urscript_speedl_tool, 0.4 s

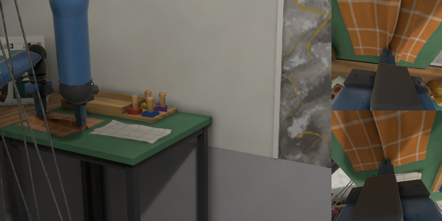R -308 538 1790, 0 100 1, 58 0 82, 3. L -474 538 1906, 1 100 0, -57 0 -82, 3. Base. Camera 1360, -1 27 96, 100 2 0

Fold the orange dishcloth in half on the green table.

speedl(in_tool([-0.004, -0.060, -0.146, -0.31, 0.02, -0.01]), a=5) # right
rq_move(244) # right
speedl(in_tool([0.003, 0.062, -0.146, 0.31, -0.01, -0.01]), a=5) # left
rq_move(241) # left
set_base([0.000, 0.000, 0.000])
